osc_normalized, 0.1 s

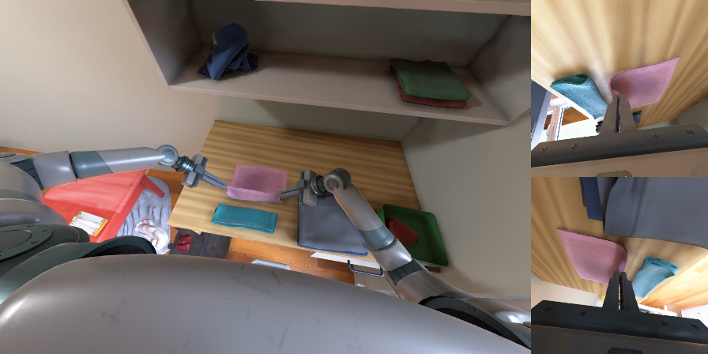R 469 2 889, 6 65 -76, -99 -3 -10, 4. L 468 266 889, 5 -66 -75, 99 -3 10, 4. Base. Head 10 58. Camera 123 14 1582, 52 9 -85, 17 -98 0

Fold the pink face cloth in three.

[0.041, 0.000, -0.020, 0.001, 0.027, 0.003, 0.96, 0.039, 0.000, -0.020, 0.002, 0.026, 0.001, 0.91, 0.000, 0.000, 0.000, 0.000, 0.000]
